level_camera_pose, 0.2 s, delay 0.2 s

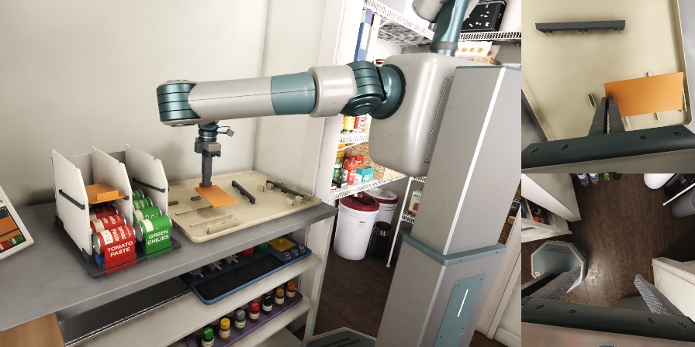R 835 325 1229, 0 100 0, 92 0 39, 128. L -170 377 1050, 0 100 1, 55 1 -83, 5. Base. Camera 467, 3 29 96, 100 -10 0
R709581557500600500592500539128 L457594513500600501555501417005 B500500500

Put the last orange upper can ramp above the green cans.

L460567509505600502503502400000
